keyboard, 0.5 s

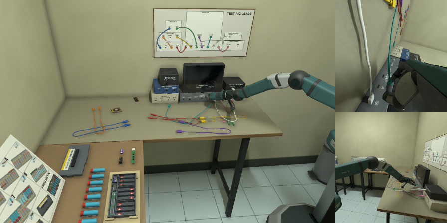R 320 752 1476, -8 48 87, -100 -8 -5, 4, tips 19 33 107, 18 59 108, 7 45 62. Base. Camera 1633, 1 51 86, 100 -2 0

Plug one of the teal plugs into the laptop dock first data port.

> x4 thumb -1 -8 5 index -2 8 5 middle 0 0 -1
